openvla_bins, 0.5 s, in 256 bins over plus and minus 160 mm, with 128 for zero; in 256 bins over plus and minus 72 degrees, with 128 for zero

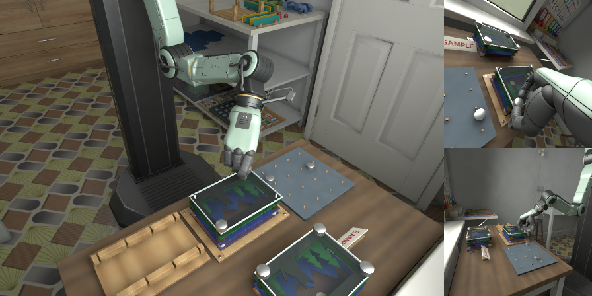R 61 59 767, -1 79 61, -30 58 -76, 12, tips 23 35 128, 24 78 130, 8 54 84, -13 51 74. Base. Camera 1304, 1 -79 -61

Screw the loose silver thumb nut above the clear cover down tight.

128 128 128 128 128 128 12 116 133 128 140 122 127 128 128 128 128 128 128 128 128 128
